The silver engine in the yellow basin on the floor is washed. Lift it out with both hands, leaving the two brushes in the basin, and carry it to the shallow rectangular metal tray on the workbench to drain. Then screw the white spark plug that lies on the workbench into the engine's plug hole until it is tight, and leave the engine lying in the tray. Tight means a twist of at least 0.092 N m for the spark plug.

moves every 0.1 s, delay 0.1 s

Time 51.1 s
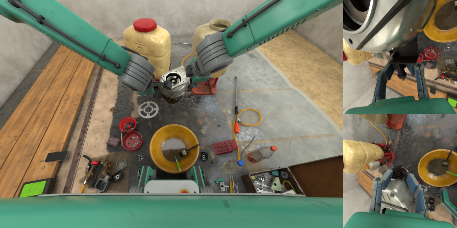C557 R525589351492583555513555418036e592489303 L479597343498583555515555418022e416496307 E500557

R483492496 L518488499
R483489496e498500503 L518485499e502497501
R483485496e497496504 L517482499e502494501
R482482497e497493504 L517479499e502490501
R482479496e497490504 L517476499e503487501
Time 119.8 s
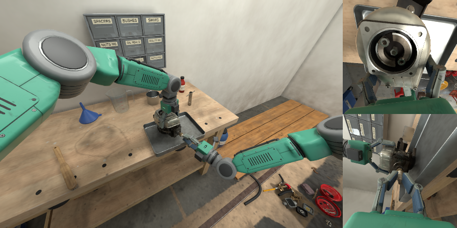C540 R520620346429500570489599488012e621564298 L500611366500600500570500571102e448522310 E500540

R501500499459501541500
R501500499460501541500
R501500500460500540500
R501500500460500540500e508514488
R501500500459501540500
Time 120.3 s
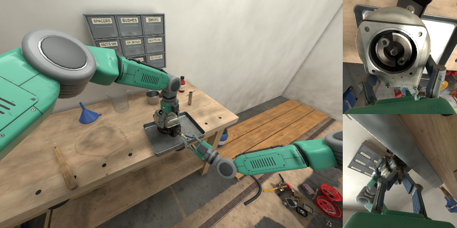C540 R519620346429501570437544436012e625570294 L500611366500600500570500571102e448521310 E500540

R501500500459501540500
R501500500459501541500
R501500500460501540500e505515488
R501500500460501540500
R502500500460501541500
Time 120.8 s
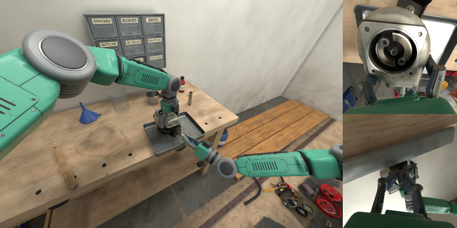C540 R519620346428502570446436446012e629578286 L500611366500600500570500571102e448521310 E500540

R502500500460501541500
R502500500459501540500e503513488
R502500500459500540500
R502500500459501540500
R502500500459501540500
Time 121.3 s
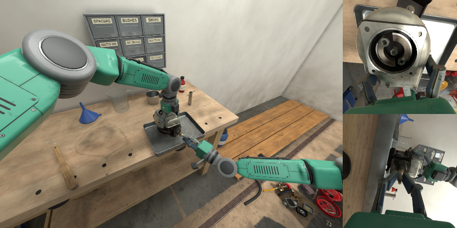C540 R519620346428501569504400506012e630584282 L500611366500600500570500571102e448521310 E500540

R501501500460501540500
R501501500460501541500e499516486
R501501500459501540500
R501501500459501540500
R501501500460501540500
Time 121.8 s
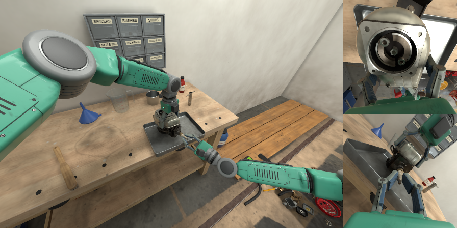C540 R519620346428501570562456565012e631591276 L500611366500600500570500571102e448522310 E500540

R501501500460501540500e497517485
R501501500459501541500
R501501500460501540500
R501501500473501527500
R501500500488501511500
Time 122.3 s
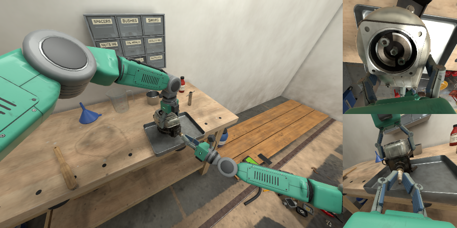C540 R519620346428500570558555559012e629598268 L500611366500600500570500571102e448522310 E500540

hold
R501500500500500500500
hold
hold
R501501500500500500510
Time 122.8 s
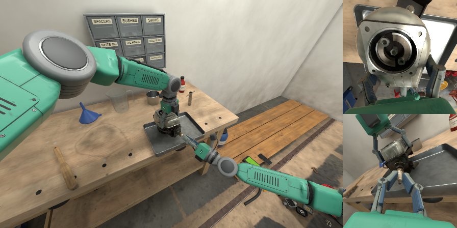C540 R519620346429501570553567553012e629599268 L500611366500600500570500571102e448522310 E500540

R501501500500500500509
hold
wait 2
R501499499 L501501499
R501499499502500499500
R501499499514500487500
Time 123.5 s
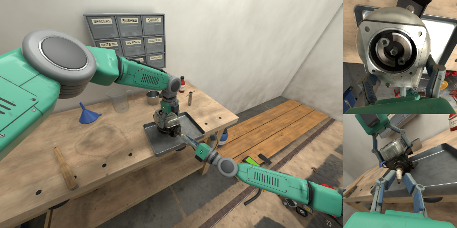C540 R519620346429501570553567552021e629599267 L500611366500600500570500571102e448521310 E500540

R500500499529499471500
R501499500538499462500
R501499500540500460500e502487514
R501499500540500460500
R501500499540499460500
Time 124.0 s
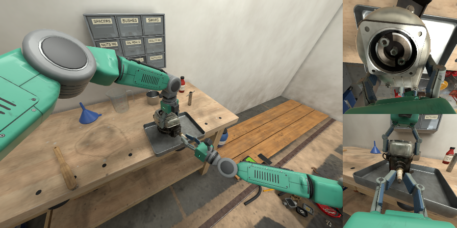C540 R519620346429501570570502571021e630594273 L500611366500600500570500571102e448521310 E500540

R501500500540499460500
R501500500540499460500e499488511
R501499499540500459500
R501500499540500460500
R500499499541499460500
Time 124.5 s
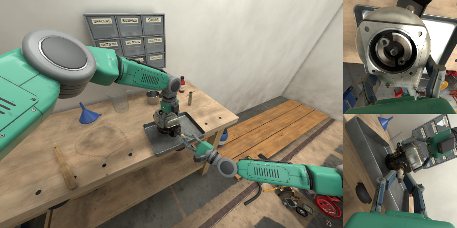C540 R520620346429501570536415538021e631587279 L500611366500600500570500571102e448521310 E500540

R501499500541499459500e498488511
R501499499540500459500
R501500499540500460500
R500499500540499460500
R500500500540499459500e495489511
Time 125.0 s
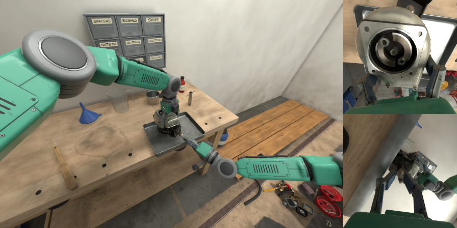C540 R520620346429501570466412467021e629580285 L500611366500600500570500571102e448521310 E500540

R501499499540500459500
R502500499540500460500
R501499499541499460500
R500500499541499460500e493488511
R500499499540500460500
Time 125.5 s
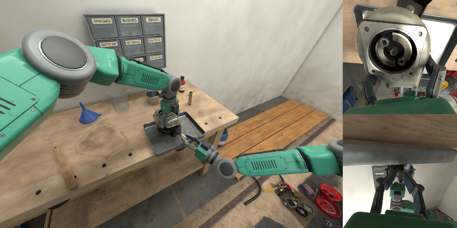C540 R520620346429501570430497429021e627573291 L500611366500600500570500571102e448521310 E500540

R501499500540500459500e493489510
R501499499540500459500
R501500499540499460500
R501500500540499460500
R500500500541500460500e488488511
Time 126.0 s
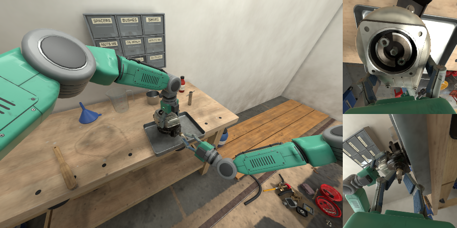C540 R520620346429501570463585462021e623566297 L500611366500600500571500571102e448521310 E500540

R501499499541500460500
R501499499539499461500
R501499499527500472500e492491507
R500500499511500489500
R501500499502500498500
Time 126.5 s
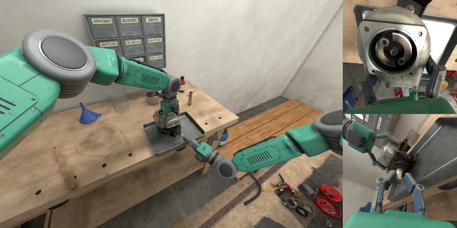C540 R520620346429501570529591528021e617559302 L500611366500600500571500571102e448521310 E500540

hold
hold
R501499499500500501479
hold
R501500499500500500500
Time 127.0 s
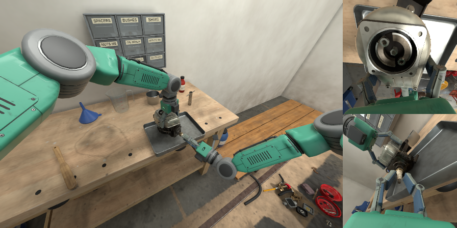C540 R520620346429500570529591529021e617559302 L500611366500600500571500571102e448521310 E500540

hold
hold
R501500500
R501500500499500501500
R501500500487500513500
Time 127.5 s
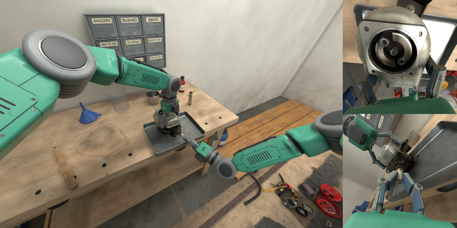C540 R519620346429500570529591529011e617559302 L500611366500600500570500571102e448521310 E500540

R501500500471501529500
R501500500462501538500
R501500500460500540500e512516488
R501500500459500541500
R501500500459501540500
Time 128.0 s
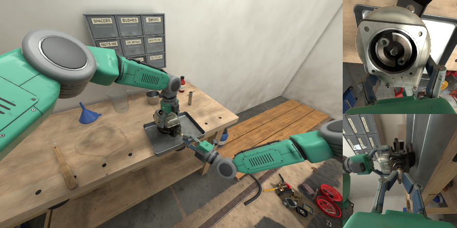C540 R519620346429500570474593473011e621564298 L500611366500600500570500571102e448521310 E500540

R501500500459501540500
R501500500460501540500e508515488
R501500500460501541500
R501500500460501541500
R501500500460501541500
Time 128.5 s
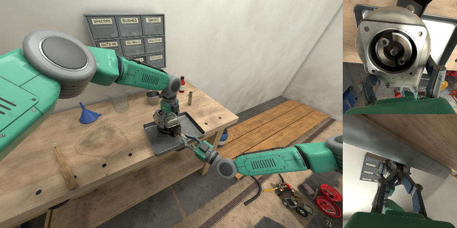C540 R519620346429501570430514430011e626571293 L500611366500600500570500571102e448522310 E500540

R501500500460500541500e506514488
R501500500459500540500
R501500500459500540500
R501500500460501540500e504514489
R501500500460501540500
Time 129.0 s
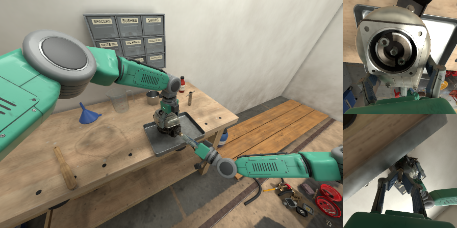C540 R519620346429501570462415463011e629579286 L500611366500600500570500571102e448521310 E500540

R502500500460501540500
R501500500459501541500
R501500500459501541500e502514487
R501500500460501541500
R502500500460501540500
